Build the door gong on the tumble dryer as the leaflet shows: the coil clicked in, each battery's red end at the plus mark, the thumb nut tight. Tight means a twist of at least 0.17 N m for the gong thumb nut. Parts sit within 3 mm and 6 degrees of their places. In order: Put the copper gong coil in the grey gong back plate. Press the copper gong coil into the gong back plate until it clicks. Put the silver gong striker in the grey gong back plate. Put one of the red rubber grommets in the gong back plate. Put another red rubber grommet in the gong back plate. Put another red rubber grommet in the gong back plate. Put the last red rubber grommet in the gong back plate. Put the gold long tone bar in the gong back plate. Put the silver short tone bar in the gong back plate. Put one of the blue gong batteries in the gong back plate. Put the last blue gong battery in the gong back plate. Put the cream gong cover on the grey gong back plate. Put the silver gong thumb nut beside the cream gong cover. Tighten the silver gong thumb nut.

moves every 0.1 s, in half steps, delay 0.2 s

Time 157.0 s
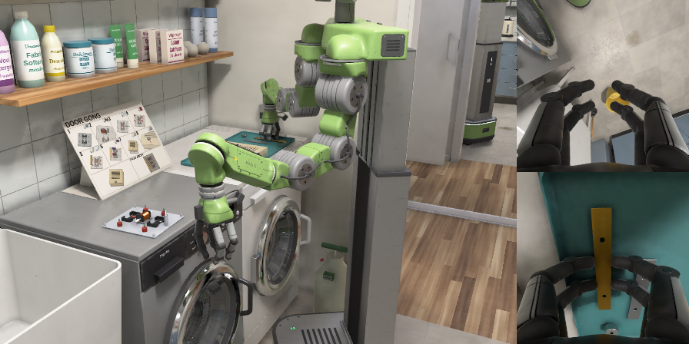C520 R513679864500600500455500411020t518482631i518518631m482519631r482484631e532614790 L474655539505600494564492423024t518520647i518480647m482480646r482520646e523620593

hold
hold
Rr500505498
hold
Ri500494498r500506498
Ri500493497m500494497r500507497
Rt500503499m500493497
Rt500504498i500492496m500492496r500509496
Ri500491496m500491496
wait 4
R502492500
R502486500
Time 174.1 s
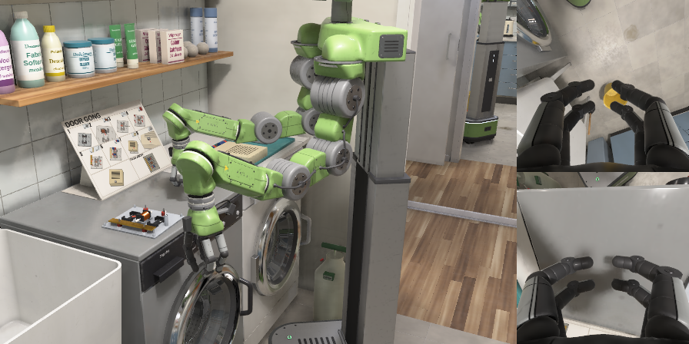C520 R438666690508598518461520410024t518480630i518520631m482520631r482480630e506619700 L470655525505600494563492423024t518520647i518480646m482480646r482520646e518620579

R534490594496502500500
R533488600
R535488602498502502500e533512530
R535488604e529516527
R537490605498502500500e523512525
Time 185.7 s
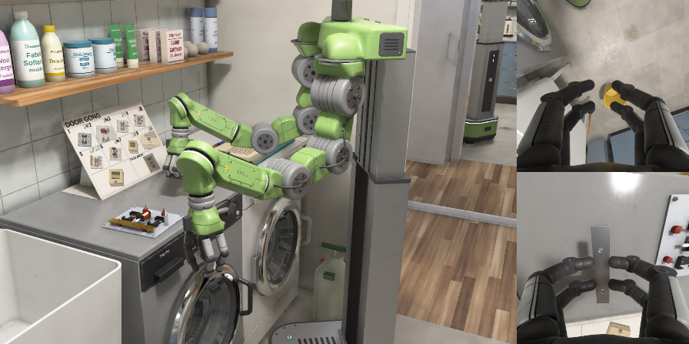C520 R429663687494599487459486410016t518483630i518515630m482515630r482483630e504630707 L470655525505600494563492423024t518520647i518480647m482480646r482520646e518620579

R464512408496498504500
R467512416
R471510429496500504500
R477508437
R481506450
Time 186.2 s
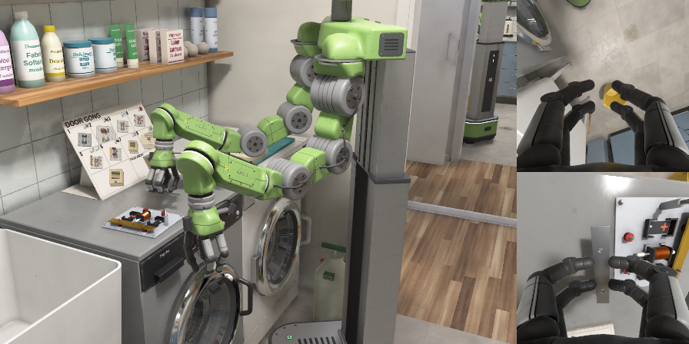C520 R419666662494599484460483410016t518483630i518515630m482515630r482483630e494629696 L470655525505600494563492423024t518520647i518480647m482480646r482520646e518620579

R484506462
R489508475498498502500
R495510487
R498506496498500502500
hold
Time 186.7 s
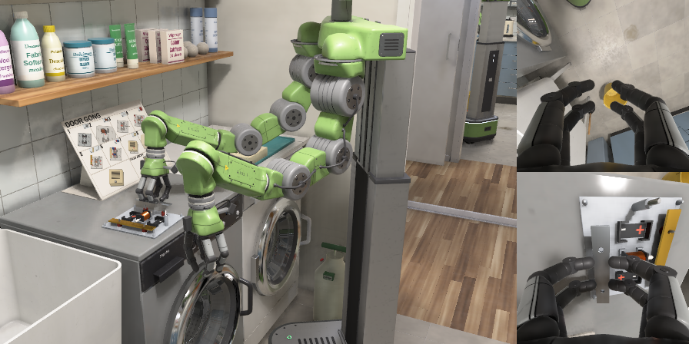C520 R414669651493598483461482410016t518483630i518515630m482515630r482483630e489626689 L470655525505600494563492423024t518520647i518480647m482480646r482520646e519620579

hold
hold
hold
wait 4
R503498506
hold
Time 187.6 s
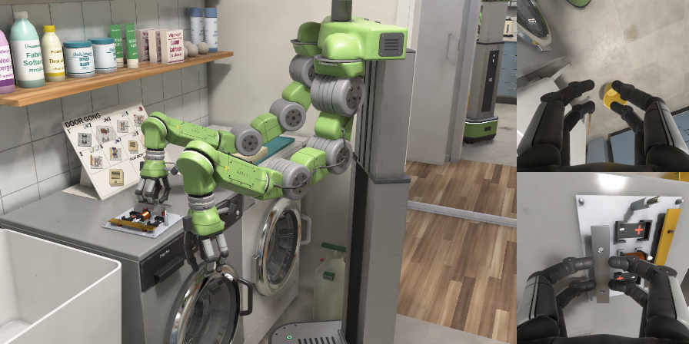C520 R414670650493598483461481410016t518482630i518515630m482515630r482483630e489626689 L470655525505600494563492423024t518520647i518480647m482480646r482520646e518620579

hold
hold
R506504503
R508510505
R508512503
R504510502
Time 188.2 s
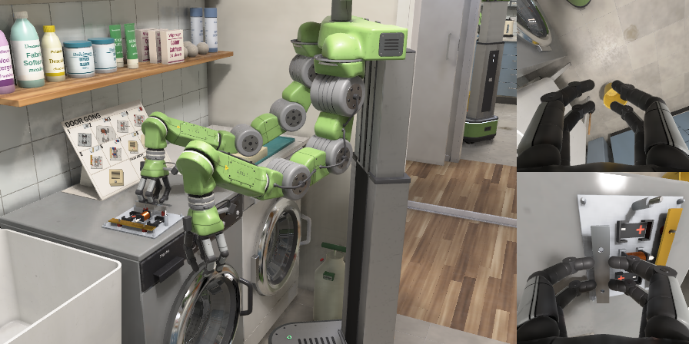C520 R415670651493598483461481410016t518482630i518515630m482515630r482483630e489627690 L470655525505600494563492423024t518520647i518480647m482480646r482520646e518620579

R502510502
R502510502
R502510502
R502508504
R502504504
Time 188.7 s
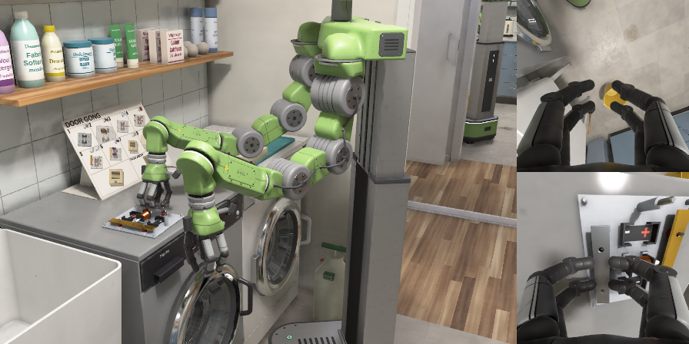C520 R415674651493598483461481410016t518483630i518515630m482515630r482483630e490628690 L470655525505600494563492423024t518520647i518480647m482480646r482520646e518620579

hold
hold
Rt500503498i500496498m500496498r500505498
Rt500500501i500499500m500499500r500501500
Rt500499500i500501500m500501500r500499500
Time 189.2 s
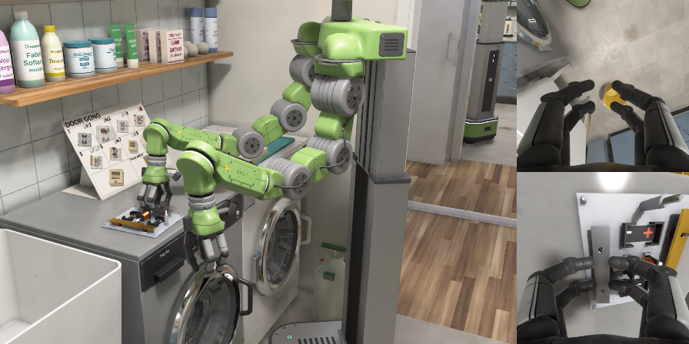C520 R415675651493598483461481410016t518483630i518515630m482515630r482483630e490629690 L470655525505600494563492423024t518520647i518480647m482480646r482520646e519620579

Rt500498500i500502500m500502500r500498500
Rt500497500i500503500m500503500r500497500
Ri500504500m500504500
hold
hold
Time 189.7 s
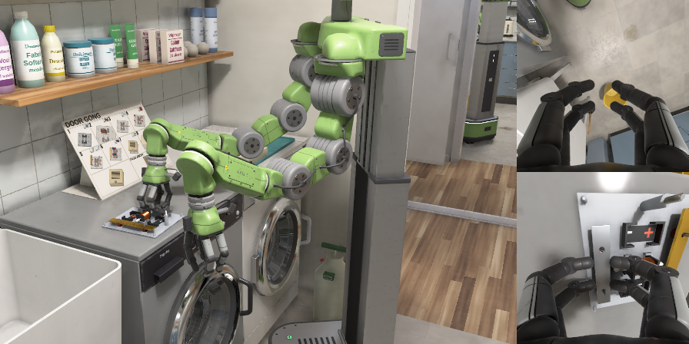C520 R415675651493598483461481410021t518480630i518517630m482517631r482481630e490629690 L470655525505600494563492423024t518520647i518480647m482480646r482520646e518620579

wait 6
R502490502
R502472502
R502460502
R502458502
R502468502
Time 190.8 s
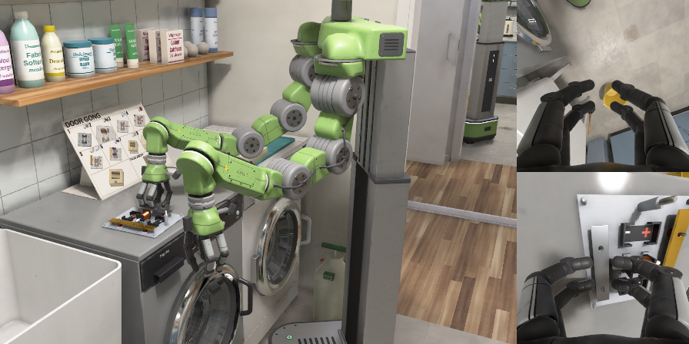C520 R415673651493598483461481410024t518480630i518520630m482520631r482480630e490628690 L470655525505600494563492423024t518520647i518480647m482480646r482520646e518620579

R502484500
hold
R502498502
hold
hold
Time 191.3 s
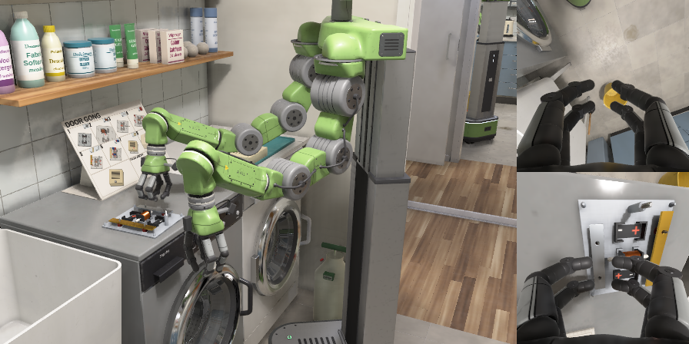C520 R415666651493598483461481410024t518480630i518520630m482520631r482480630e489626689 L470655525505600494563492423024t518520647i518480647m482480646r482520646e518620579

hold
Rt500498503i500503503m500502503r500498503
Rt500487511i500514511m500514511r500487511
Rt500471516i500533517m500533517r500467517
Rt500456514i500542514m500542514r500459514
Rt500461506i500537506m500537506r500463506
Rt500475500i500525499m500525499r500475499
Rr500487498
